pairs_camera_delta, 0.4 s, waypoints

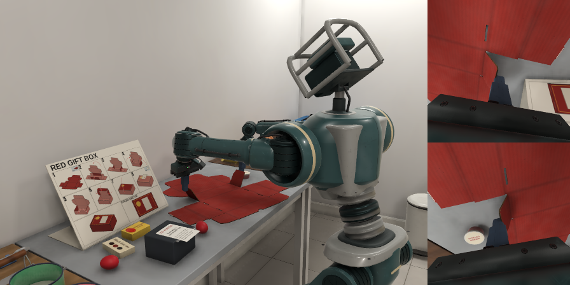R 129 133 1778, -16 94 30, -76 8 -65, 0. L -119 188 1572, -3 91 40, -76 24 -61, 0. Base. Camera 1390, -2 -97 -23

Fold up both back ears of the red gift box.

R: position x=-40 y=+19 z=-30 rotation rx=-3.2 ry=-0.4 rz=+3.6 | L: position x=+41 y=+1 z=+37 rotation rx=+3.1 ry=+0.8 rz=-3.6 | base forward=+0 left=+0 turn_left=+0.0
